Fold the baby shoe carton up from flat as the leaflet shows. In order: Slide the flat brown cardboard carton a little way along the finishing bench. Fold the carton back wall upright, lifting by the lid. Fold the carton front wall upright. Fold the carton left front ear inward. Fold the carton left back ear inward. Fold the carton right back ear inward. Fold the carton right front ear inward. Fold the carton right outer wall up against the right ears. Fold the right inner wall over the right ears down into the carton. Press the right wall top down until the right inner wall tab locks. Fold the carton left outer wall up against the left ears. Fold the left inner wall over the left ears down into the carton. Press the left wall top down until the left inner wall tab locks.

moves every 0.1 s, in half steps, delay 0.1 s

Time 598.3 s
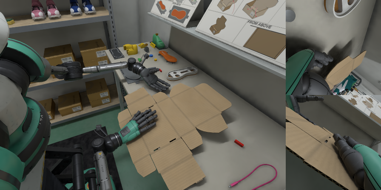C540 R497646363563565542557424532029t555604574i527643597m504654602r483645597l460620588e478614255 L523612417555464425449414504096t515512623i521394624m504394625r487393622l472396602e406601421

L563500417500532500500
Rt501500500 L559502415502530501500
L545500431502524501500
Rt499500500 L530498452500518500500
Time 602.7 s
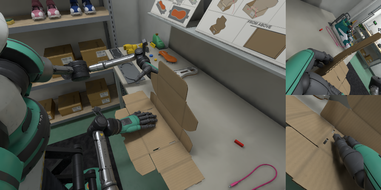C540 R488643358523595519583471547029t555604575i526643597m505653602r483644598l461621587e480611255 L502597385469520407406483528096t515512623i521394624m505393625r487394621l472395602e413599420

Rm499493508 L451522483523514471500m498503500
Rr499496505 L453532482522514473500
Rr499496504 L459536484520514472500r500499500
Rr499497504 L462542486521512470500
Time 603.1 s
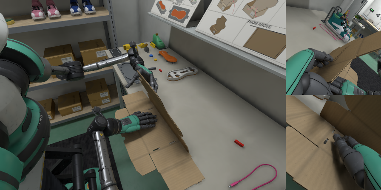C540 R488643358523595519583471547029t555604575i526643597m504653602r482644598l461622587e480611255 L491604381467544416407499536096t515512623i521394624m504395625r487393621l472395602e404601422

Rm499493507 L468544489521512470500
Rm499494507r499497503 L471546490522512473500m499501500
Rr500493507l499502497 L475546492522512473500r500501500
Rm500494507 L475546492517510479500m499500501
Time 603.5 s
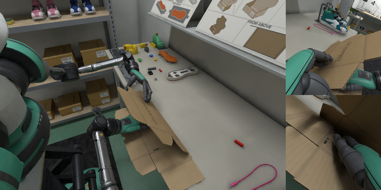C540 R488643358523596519583471547030t555604575i526643597m504654602r482645598l461622587e480611255 L486612380471560426411510543096t515512623i521394624m504395625r487393621l472395602e397602423

Rm500493508r500496504 L478542491
Rm500494507r500497503 L483534494503502499500
Rm500493507 L489524495r499502501e489496504
Rm500494506r500497503 Lr498504502
